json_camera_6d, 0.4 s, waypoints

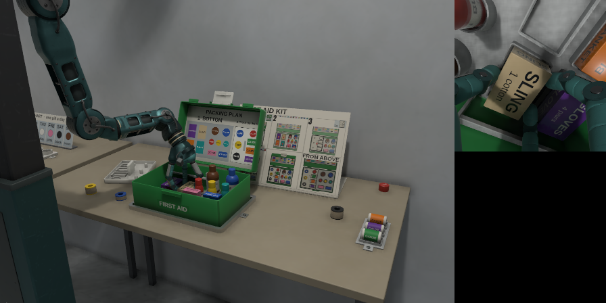R -149 120 1349, 3 95 31, -88 -12 46, 51, tips 0 -46 153, 24 14 153, -24 14 152. Base. Camera 1391, -3 -94 -33
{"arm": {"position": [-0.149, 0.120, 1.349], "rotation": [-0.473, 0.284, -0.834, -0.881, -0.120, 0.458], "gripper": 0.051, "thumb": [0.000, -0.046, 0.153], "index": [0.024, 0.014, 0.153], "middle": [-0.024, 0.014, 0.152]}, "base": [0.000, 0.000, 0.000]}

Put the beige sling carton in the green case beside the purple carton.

{"arm": {"position": [-0.149, 0.123, 1.350], "rotation": [-0.473, 0.285, -0.834, -0.881, -0.120, 0.458], "gripper": 0.053, "thumb": [0.000, -0.056, 0.153], "index": [0.027, 0.016, 0.153], "middle": [-0.027, 0.016, 0.152]}, "base": [0.000, 0.000, 0.000]}
